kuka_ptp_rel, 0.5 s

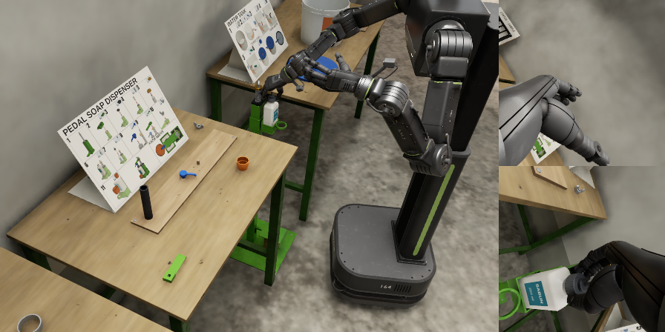R joints 51 24 -78 85 15 -72 55, 567 -95 913, 4 -29 -96, 99 15 0, 25, tips 12 20 104, 20 58 105, 4 58 105, -8 36 47, -18 35 43. L joints -2 31 48 130 85 -54 70, 429 367 1350, 55 -82 16, -83 -56 -6, 81, tips 13 10 103, 18 -89 104, 3 -89 105, -11 -90 102, -24 -88 86. Torso joints 867. Base. Camera 512 1450 1934, 6 -74 -67, -99 -11 3

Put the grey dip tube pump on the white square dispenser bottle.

R: PTP_REL {A1 0.08, A2 0.72, A3 -0.34, A4 0.55, A5 0.32, A6 1.43, A7 -1.39}
R: GRIP(28.4)
R: SET_thumb({thumb_x -2.7, thumb_y -23.3, thumb_z 7.0})
R: SET_index({index_x 1.6, index_y 12.9, index_z 2.6})
R: SET_middle({middle_x -0.7, middle_y 13.8, middle_z 4.6})
